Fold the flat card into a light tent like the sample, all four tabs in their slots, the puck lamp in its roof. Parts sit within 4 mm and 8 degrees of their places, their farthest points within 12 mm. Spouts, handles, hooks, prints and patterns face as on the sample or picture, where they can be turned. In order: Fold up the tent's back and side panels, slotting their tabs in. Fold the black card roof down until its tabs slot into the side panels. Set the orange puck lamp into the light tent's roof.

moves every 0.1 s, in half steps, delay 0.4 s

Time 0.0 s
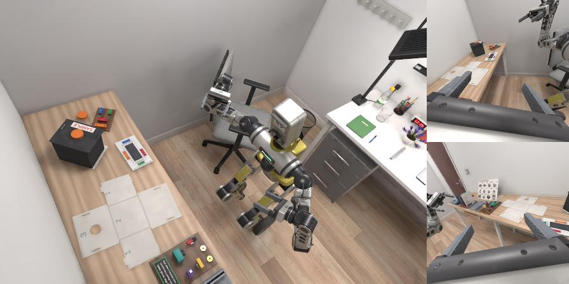C551 R543754498470526408405499530110e550809568 L598768389424527559565539566110e664821361

hold
R500498500 L500498500
R500490500e500490500 L500490500e500490500
R500480500e500480500 L500480500e500480500
R500470500e500470500 L500470500e502470501
R500462500e500462500 L500462500e500462500
R500454500e500452503 L500454500e498454499
R500450500e501448506 L500448500e498450496
R500450500e500450503 L500450500e498450496
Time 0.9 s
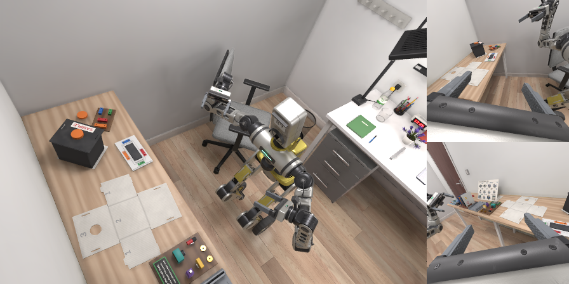C551 R543751498471526408405499530110e550805568 L598765389424527559565539566110e664817361

R500456500e500456500 L500456500e500456500
R500458500e500460497 L500460500e502460501
R500458500e498460499 L500458500e500460500
R500460500e500460500 L500460500e500460500
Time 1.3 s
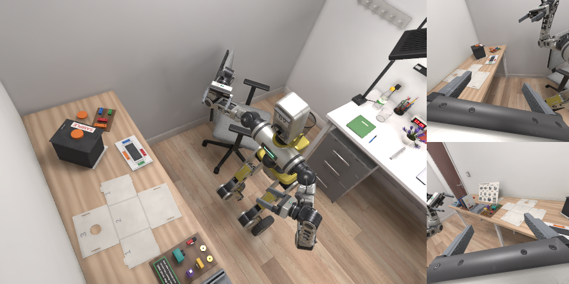C551 R543741498471526408405499530110e551794569 L598755389424527559565539566110e663807360

R500460500e502460501 L500460500e500460500
R500460500e500460500 L500460500e500460500
R500460500e500462500 L500460500e500460500
R500458500e500458500 L500458500e500458500
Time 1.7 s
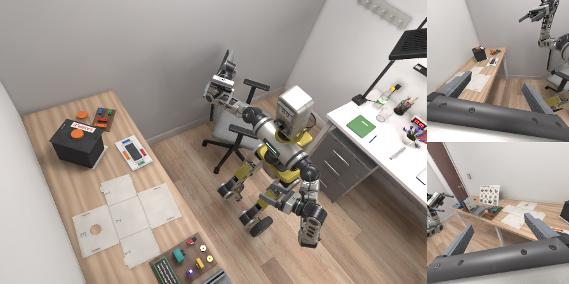C551 R543732498471526408405499530110e550786569 L598746389424527559565539566110e663798360

R500460500e498460499 L500460500e502460501
R500460500e500460500 L500460500e500460500
R500460500e500462500 L500460500e500460500
R500458500e500460500 L500458500e500460500
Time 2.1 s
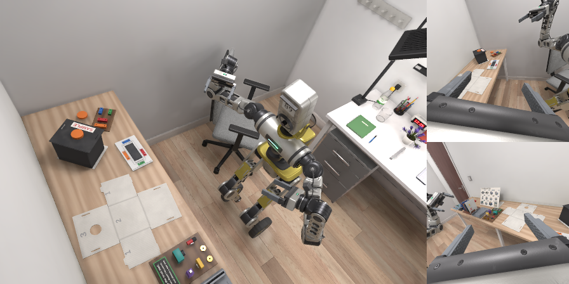C551 R543723498471526408405499530110e551777569 L598737389424527559565539566110e663789360

R500460500e500460500 L500460500e500460500
R500464500e500464500 L500464500e502464501
R500462500e500462500 L500462500e500462500
R500462500e498462499 L500462500e500462500
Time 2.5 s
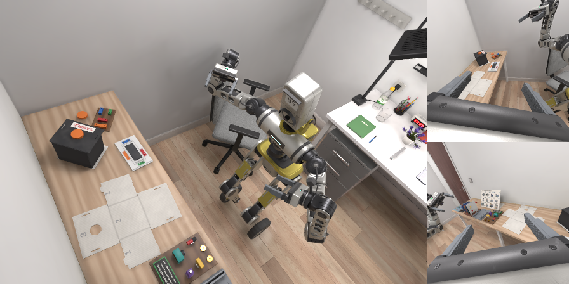C551 R543715498471526408405499530110e551768569 L598729389424527559565539566110e663781360

R500462500e500462500 L500462500e500462500
R500462500e500462500 L500462500e500462500
R500462500e500462500 L500462500e499462502
R500466500e500466497 L500466500e500466503
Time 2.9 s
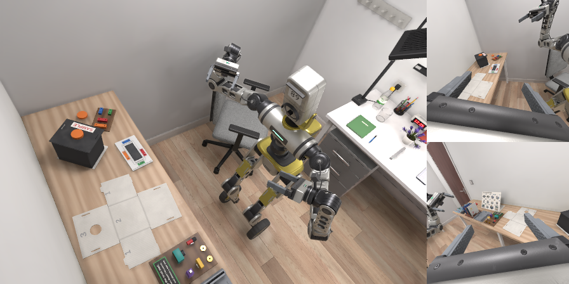C551 R543706498471526408405499530110e550760569 L598720389424527559565539566110e663772360

R500472500e499474492 L500472500e504472505
R500482500e499484494 L500482500e504480505
R500492500 L500492500
hold
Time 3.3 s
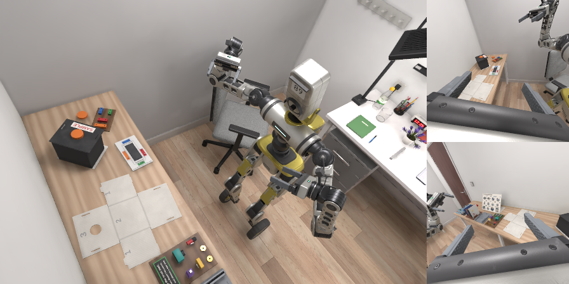C551 R543698498471526408405499530110e550752569 L598712389424527559565539566110e663765360

hold
hold
hold
B500500498
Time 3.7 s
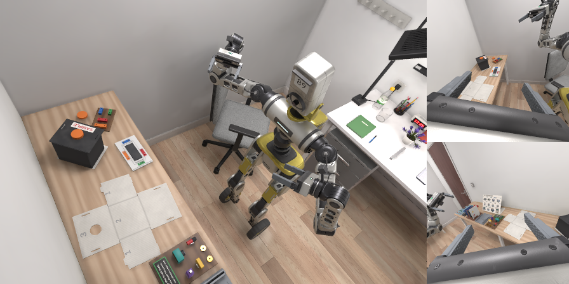C551 R543695498470526408405499530110e550750568 L598709389424527559565539566110e664762361

B500500492
B500500482
B500500471
B500500460
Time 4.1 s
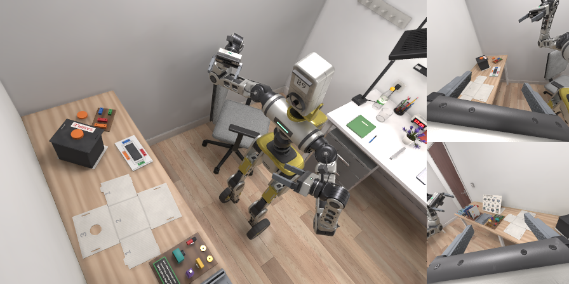C551 R543695498470526408405499530110e551750568 L598709389424527559565539566110e663762361

R501500503 L499500502 B500500451
B500500443
B500500436
L497498501 B500500430
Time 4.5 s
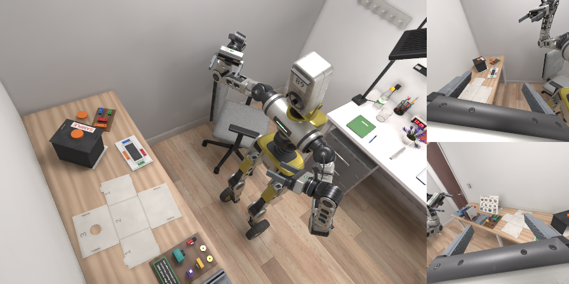C551 R544695506463526411407499538110e558750575 L591709393429527565570539560110e654762360

B500500425
B500500421
B500500418
B500500418
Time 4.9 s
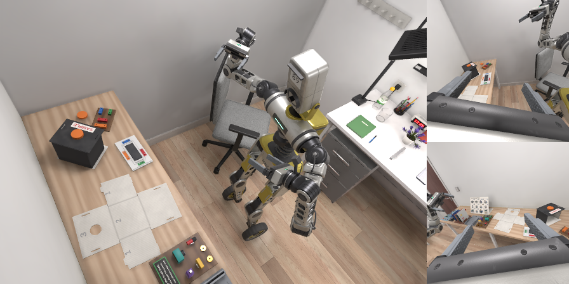C551 R551695524447526419416499554110e577750590 L575709405442527577580539546110e631762360

B500500419
B500500420
B500500423
B500500428
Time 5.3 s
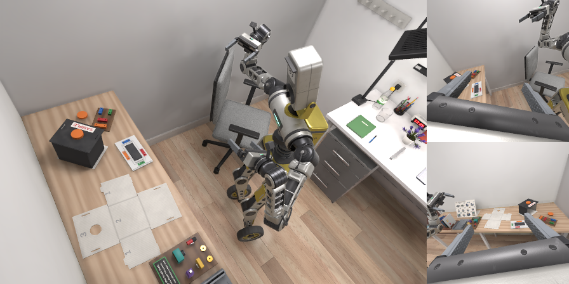C551 R564695545430526434431499573110e605750603 L559709424462527588588539526110e603762367

B500500435
B500500442
B500500450
L502500498 B500500458
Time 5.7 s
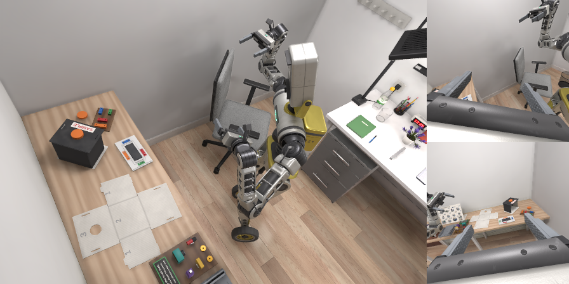C551 R581695562416526451449499586110e633750609 L549709445483527595592539505110e578762379

B500500468
B500500478
R498500499 B500500489
L499500498 B502500500
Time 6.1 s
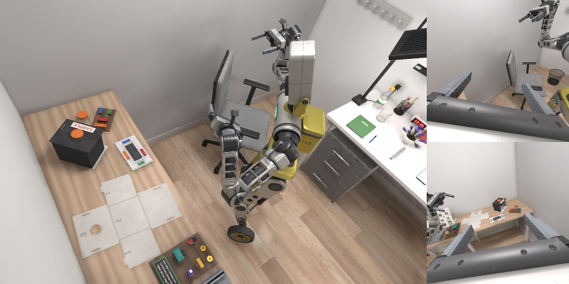C551 R594695571410526465463499593110e653750609 L545709460498527596592539491110e564762391

B507500511
B515500523
R496500499 L496502499 B522501534
L496502499 B529501545
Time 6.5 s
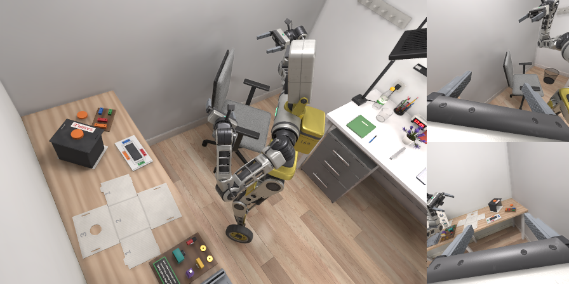C551 R598695573409526468467499594110e658750608 L544709464501527596591539488110e560762394

B535502554
R498500498 L500500498 B541502562
B545503568
B548503574
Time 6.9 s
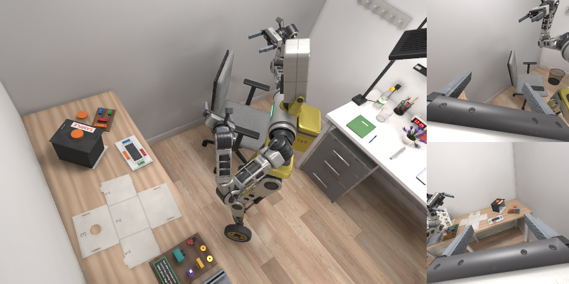C551 R581695570412526460458499591110e638750611 L538709456492527596592539496110e561762388

R498500498 B550504578
B552504581
B552504581
B551504580
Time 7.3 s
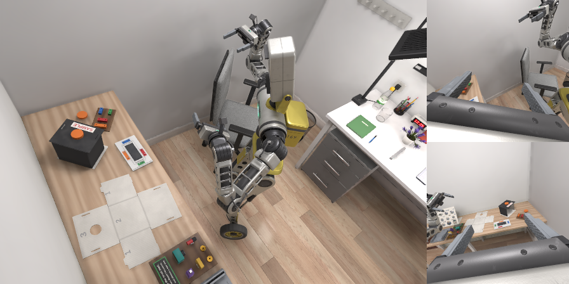C551 R546695559422526443441499581110e594750611 L526709439474527593591539514110e562762377

B549504576
B547503572
R502500501 B543502566
B538502558
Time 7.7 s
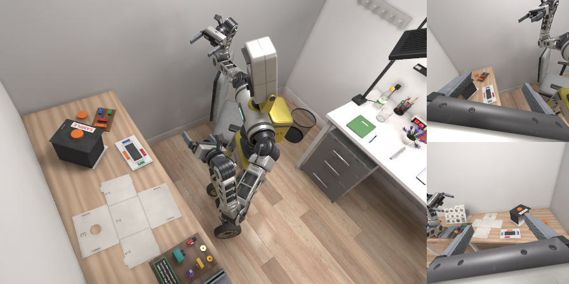C551 R508695537437526426424499565110e543750599 L518709416452527584585539536110e567762365

B532502549
B525501540
B518500529
B511500518
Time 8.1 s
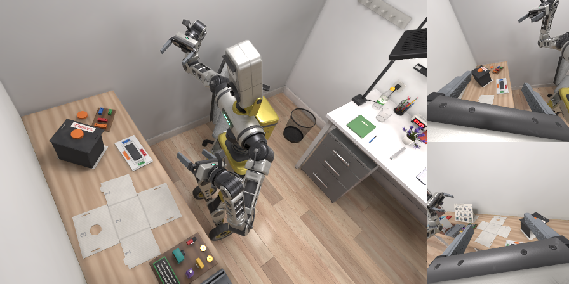C551 R481695513453526416412499548110e503750581 L514709396437527573576539552110e573762355

R501500505 L501500503
L499500502
hold
hold
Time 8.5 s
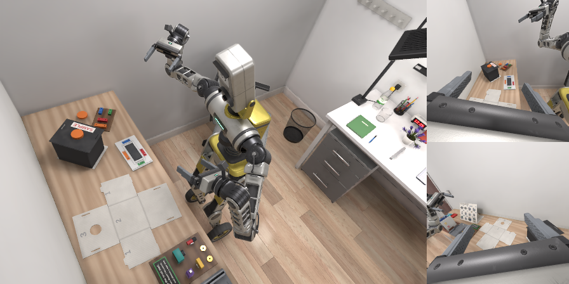C551 R471695500461526412408499540110e486750569 L515709386430527566571539559110e577762351

hold
hold
hold
E501503
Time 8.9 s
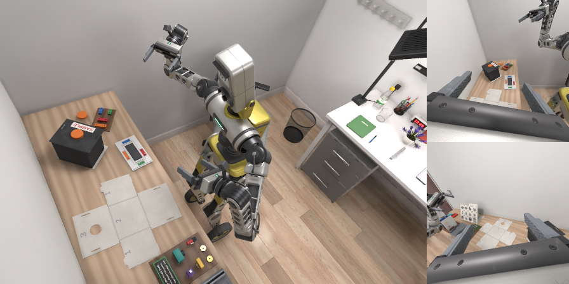C551 R471695500461526412408499540110e486750569 L515709387430527566571539559110e577762351

E506521
E515550
E523578
E526590
E523580
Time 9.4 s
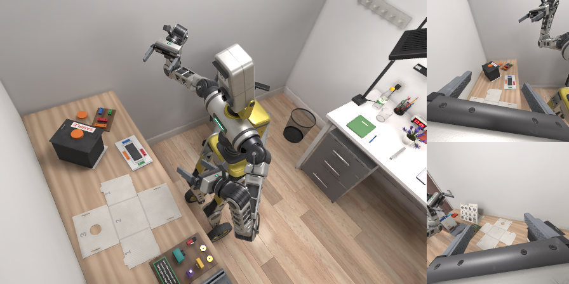C551 R471695500461526412408499540110e486750569 L515709386430527566571539559110e577762351

E515552
hold
hold
hold
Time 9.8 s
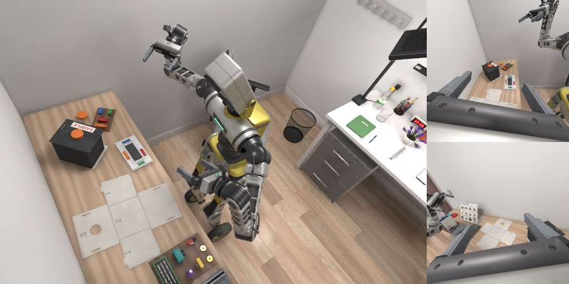C551 R471695500461526412408499540110e486750569 L515709386430527566571539559110e577762351

hold
hold
hold
R489492484501498498500 L473508489507502501500
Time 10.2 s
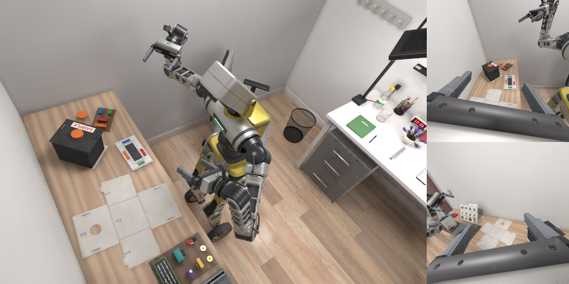C551 R471695500461526412408499540110e486750569 L515709386430527566571539559110e577762351

R480484467504496495500 L447520477516506502500
R468482453506494492500 L423532468523508503500
R461486446506492492500 L414540464525508504500
R455494444503492492500 L410548463525506504500
R453504443499490494500 L410556466525504504500
R455514444495486496500 L413562465526502505500
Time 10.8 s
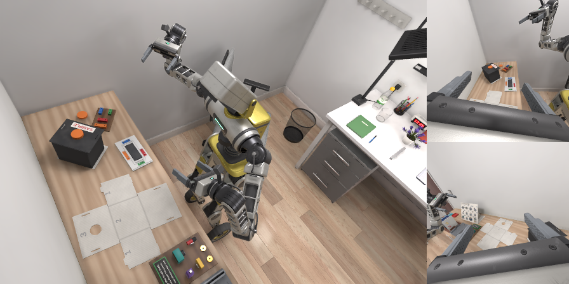C551 R468693496464529411407500538110e487742572 L507712383432521570572535559110e573766354

R458522447491484498500 L417564466525498507500
R460530451487484500500 L421568464525494510500e464530543
R463536453483484499500 L425570462527492511500e463528545
R466544456479486501500 L430572460529488515500
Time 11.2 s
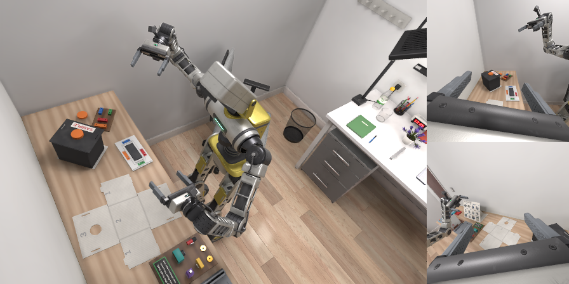C551 R459693484472532410405504531110e491730576 L488723376435506576574526562110e564773362

R469550458476490502500 L432570460529482515500
R475554463476496502500 L440566460528476517500
R477558467477502500500e493548492 L447558464526474515500
R481560470480506497500e496552492 L454552464525474514500
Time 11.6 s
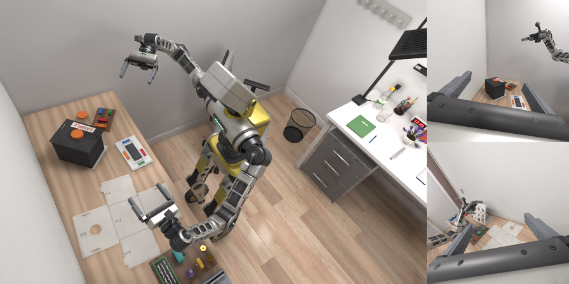C551 R450700473483523404402508519110e491728576 L472737368433486573570518569110e557779371

R484562472481508495500e499552492 L456548466525472514500
R488564470482510496500 L460544466524470511500
R491566470485510496500 L463538469524470508500
R495564468486510495500 L466532469522470507500
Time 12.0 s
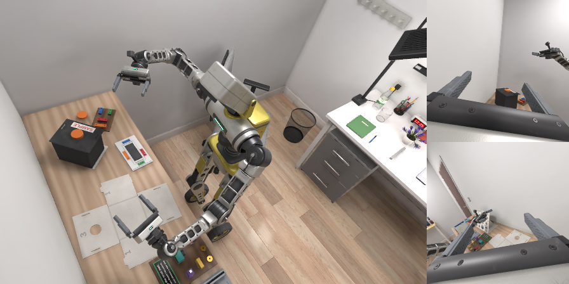C551 R445712466485506401402510516110e490738575 L460751360425464556556511582110e552783379

R496564466486510495500 L468530470524468506500
R500562464489510494500 L469528468523468503500
R501562463489510494500 L472528468524468501500
R500562462492510494500 L473524469523468500500
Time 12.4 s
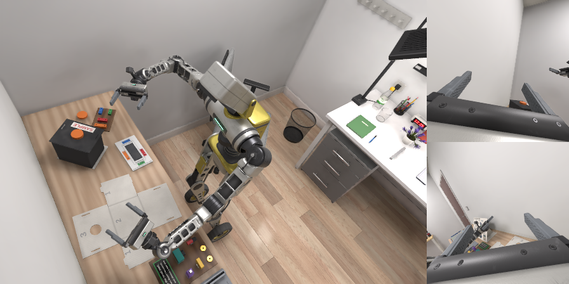C551 R443725459478495402403515521110e490749572 L451760353419450531537499593110e547784387

R501564460495508494500 L475524470525470497500
R501562460496508495500 L479520471526472495500
R501564460498510493500 L483520469528472494500
R501564460501510493500 L486522469529474492500
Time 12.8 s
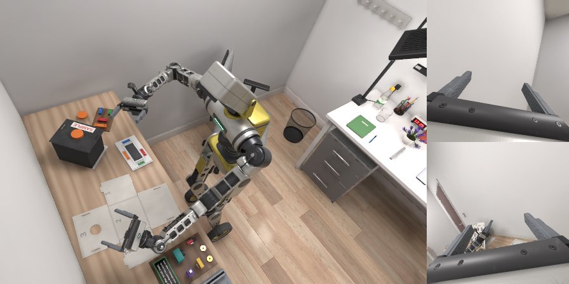C551 R443739451471487405406521526110e488757568 L445766347416445503515483597110e542784394

R501564460503510492500 L489524471530476491500
R498566460506510492500 L497524472530476491500
R497568462509512492500 L501526473531478489500
R494570462512512491500 L509528472531480489500
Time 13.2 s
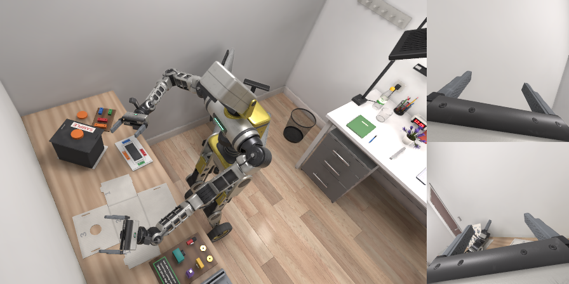C551 R443752443464486408409526532110e484762561 L441770340417451475493464593110e539784402

R493570464516514489500 L518532474533482487500
R492566468517514488500 L528540477534484486500
R490562474520514488500 L533546480531486483500
R490560480520512488500 L532560492524490476500
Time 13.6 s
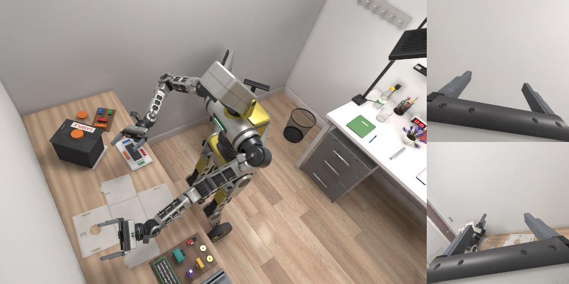C551 R442766434456493411413529540110e479765553 L440776334419465452476446580110e537784410

R491556483521510489500 L528568504515498468500
R491554485521510489500 L519568512504504465500e587538421
R490552487521510489500 L511566516498510463500e570518420
R489552491521512489500 L506556518495512464500e556502422
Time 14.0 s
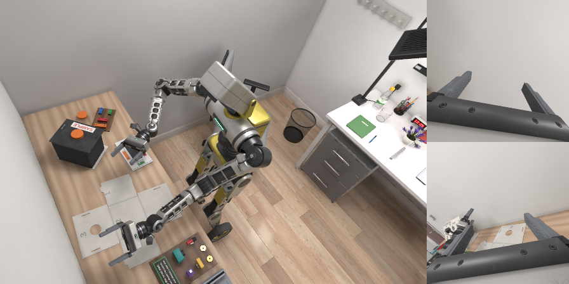C551 R440780428447508416421530553110e475766545 L446785330423487437460433563110e544790411

R491550493521510489500 L509554515494512462500e549492421
R491550493521510489500 L514546511494514462500e539484427
R488550496521510489500 L517544511495514461500
R487548497521510489500 L520540510497514462500
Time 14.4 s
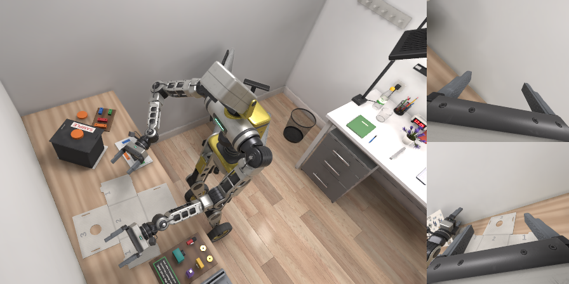C551 R438791425442525422427528563110e471766538 L450798332420509440446443563110e560795395

R486548499521510489500 L524540511498514463500
R486548499521512489500 L527536514498516463500
R487550500521512489500 L532538515500518464500
R486550502521512489500 L535536517500518464500
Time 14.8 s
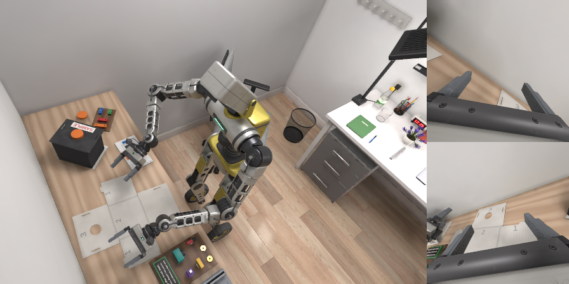C551 R436802424439541432434522572110e469765531 L453808335421529446439462570110e567791381

R485550503521512489500 L540534521500520467500
R486548505520512488500 L543532523502522468500
R489546504519512489500 L544532524502522468500
R490538503516510492500 L538526522502518474500
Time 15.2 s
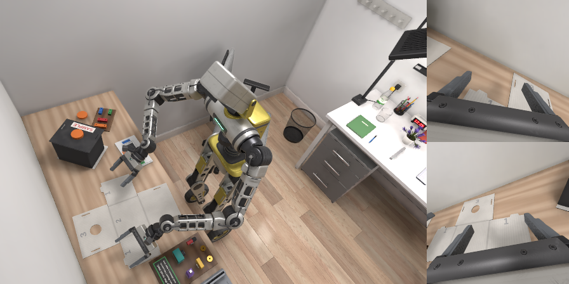C551 R433812423438556445442515580110e467766523 L459816338425549455440480577110e572785370

R493528502512508494500 L529518518502514481500
R496516502506504495500 L515510509501508488500
L505504504501504496500
hold
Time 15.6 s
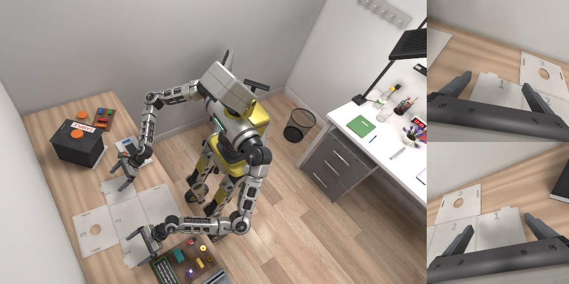C551 R430822424439568459451508587110e467766515 L468823343433566466449492586110e578780364

L501500498
R500502500 L501502498
R497514500 L498516499
R494528501 L496530499
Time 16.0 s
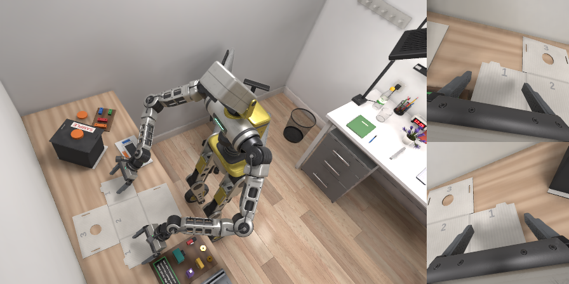C551 R429825425440571464453505588110e467767514 L471825344436571470454495588110e579779362

R497534500 L497534500502498501500
R500530500 L499528502
R500522500 L500522500500500500500
R500518500 L500518500
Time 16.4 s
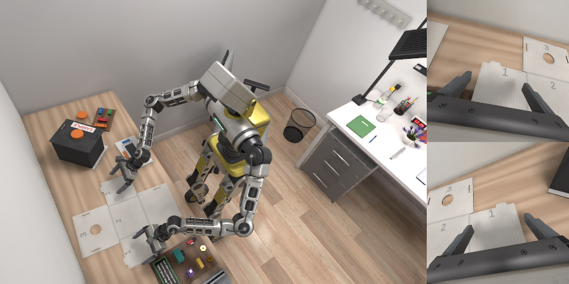C551 R429827424440571463453505588110e468768513 L471827344436571470453495588110e578780363

hold
R500504500
R500504500500500500500
hold
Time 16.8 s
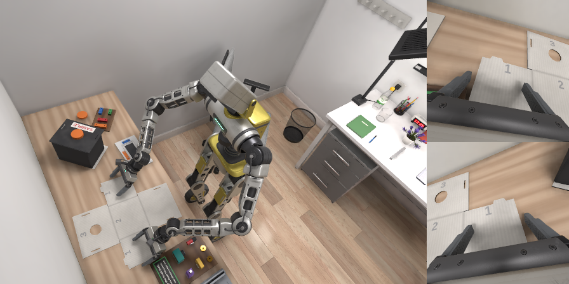C551 R428833425440571463453505588110e469770512 L471833344436571470453494588110e577781365

hold
R504502495 L497502508e497508508
R507500491 L492502514
R508500486 L491502518
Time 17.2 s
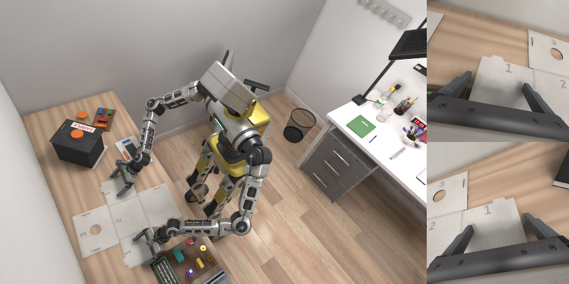C551 R428833424439570464453505588110e469770512 L471833344436570470453495588110e577781365

R506498489 L492500514
R502490494 L495492509
R503478492 L495480509
R505464491 L494464511
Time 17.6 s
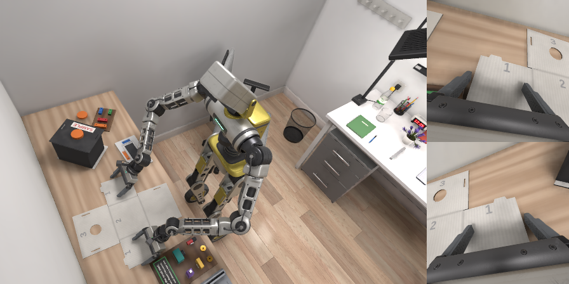C551 R429833423439570464453505588110e470770511 L470834346436571469453495588110e576782366

R507454488 L493452512
R509444482498498496500 L489444517504502498500
R513438477502498491500 L487440520506502495500
R516436469505498486500 L484440531509502489500
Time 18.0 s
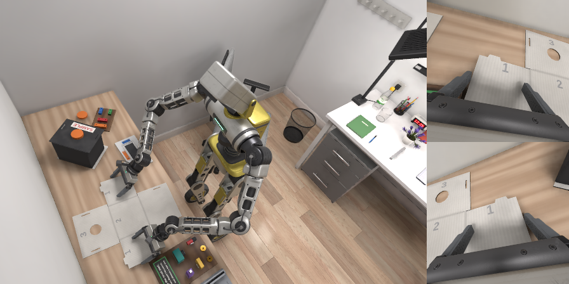C551 R429830423439571465454504589110e469769511 L470830346437571469452496588110e576782365

R520440465506498482500 L483442535511502486500
R524446460507496478500 L478446541512504481500
R525454458510496475490 L478456544516504477490
R526466460512496471500 L481468544518504474500
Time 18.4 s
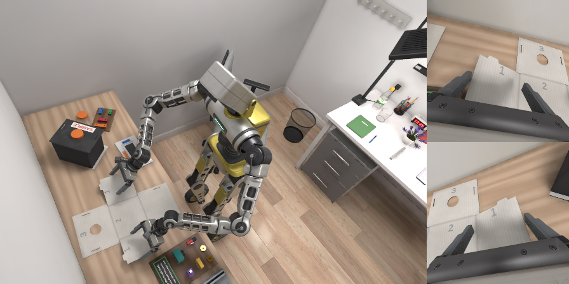C551 R431818420442574467454504589110e466763509 L468818349440574471452496588110e573778362

R530482462512496469479 L484482543519502472475
R524496466515496468500 L483498538519502469500
R523518464516496467471 L482520536520504468471
R519528466514498465500 L483532532520504468500
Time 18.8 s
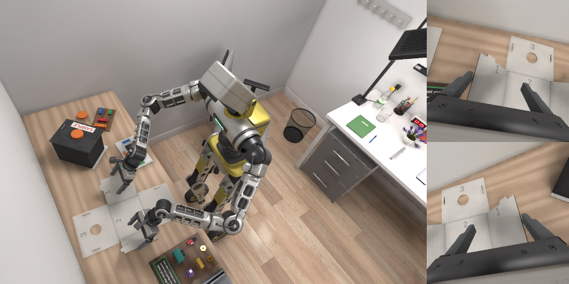C551 R434807413455585474454503589101e464756499 L465807356453585478452496588101e562772362

R519554466515498464473 L483556532521504466473
R518566471515498464500 L485568529520502468500
R518586476514498465487 L490588525520500468487
R504530488506500479500 L493534509514500483500
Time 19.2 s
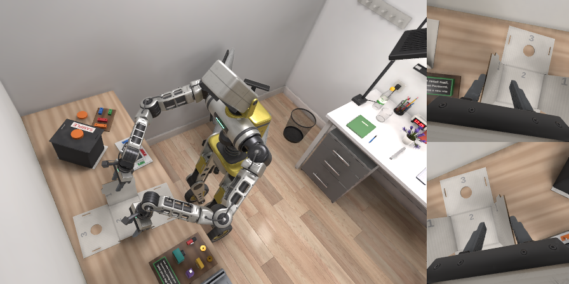C551 R436802409471595486454499589053e466750487 L463802360472595484452500588053e548764365

R513504500503500490500 L504502511506500492500
R503504500501500496500 L503504502502500497500
hold
hold
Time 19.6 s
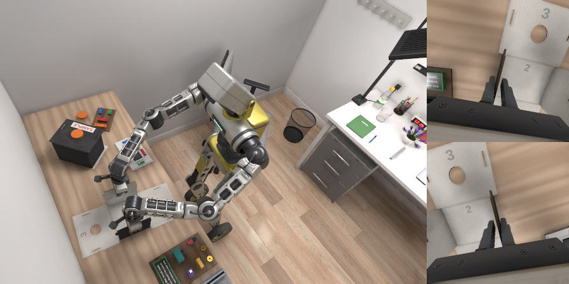C551 R439813405492600496453500588014e473751473 L460813365492600495453501588014e537762373

R502498501500500500486 L502498501500500500486
hold
hold
R500500500
